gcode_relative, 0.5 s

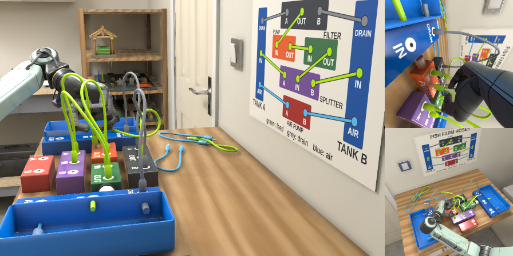R 567 162 112, -5 -81 -59, 99 -10 6, 6, tips 22 39 129, 24 74 131, 8 53 89, -13 48 80. Base. Camera 584 -833 371, 22 94 -25, 97 -22 0

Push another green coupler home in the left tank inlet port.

G91 G1 X-0.3 Y-2.9 Z-1.6 A0.0 B0.0 C0.0 S5.1
M100 (index) -0.4 -2.3 0.5
